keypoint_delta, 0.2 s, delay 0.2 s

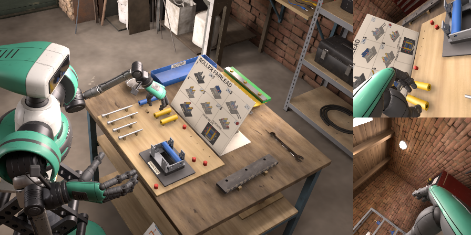R -89 843 757, 61 -12 78, 77 -11 -62, 96, tips 15 -12 123, 21 106 124, 4 106 125, -13 107 122, -28 104 102. L 8 1290 1546, -4 97 22, -98 -8 20, 35, tips 14 -22 124, 24 -71 126, 6 -72 125, -10 -40 66, -21 -39 59. Base. Camera 1417, 5 66 75, 100 -8 0

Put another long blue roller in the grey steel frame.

R500500500 L466504574546510484528495461t500500500i500500500m500500500r500500499l500500500 B500500500
